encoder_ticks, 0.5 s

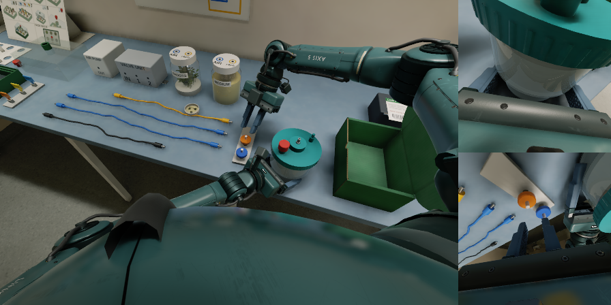R joints 77 42 -94 69 -65 77 84, 500 -216 950, -25 43 -87, -89 -45 3, 26. L joints 39 -7 -88 64 -142 8 2, 373 -289 871, 23 -90 -37, -97 -25 1, 97. Torso joints 497. Base. Head -18 54. Camera 100 -23 1416, 56 -18 -80, -31 -95 0
2919,2526,979,2831,1313,2929,3001,26,2489,1973,1051,2776,433,2141,2074,97,497,0,0,2048,1843,2658

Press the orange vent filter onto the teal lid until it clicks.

2887,2494,990,2762,1328,2928,2923,26,2493,1972,1046,2774,439,2141,2077,87,497,0,0,2048,1843,2658
